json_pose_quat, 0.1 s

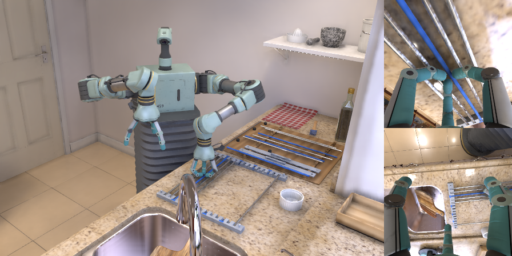R 548 -177 491, 0 1 -100, -5 100 1, 142, tips 0 -82 147, 71 41 147, -71 41 147. L 496 71 261, 6 0 -100, 75 66 5, 12, tips 0 17 132, 10 -6 131, -11 -7 131. Base. Camera 1805 -366 1128, -87 25 -42, 27 96 2
{"right": {"position": [0.548, -0.177, 0.491], "rotation": [0.000, -0.025, 1.000, 0.003], "gripper": 0.142, "thumb": [0.000, -0.082, 0.147], "index": [0.071, 0.041, 0.147], "middle": [-0.071, 0.041, 0.147]}, "left": {"position": [0.496, 0.071, 0.261], "rotation": [0.027, 0.413, 0.910, 0.015], "gripper": 0.012, "thumb": [0.000, 0.017, 0.132], "index": [0.010, -0.006, 0.131], "middle": [-0.011, -0.007, 0.131]}, "base": [0.000, 0.000, 0.000]}

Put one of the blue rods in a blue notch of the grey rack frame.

{"right": {"position": [0.548, -0.178, 0.491]}, "left": {"gripper": 0.025, "thumb": [0.000, 0.019, 0.133], "index": [0.020, -0.012, 0.133], "middle": [-0.017, -0.010, 0.132]}}
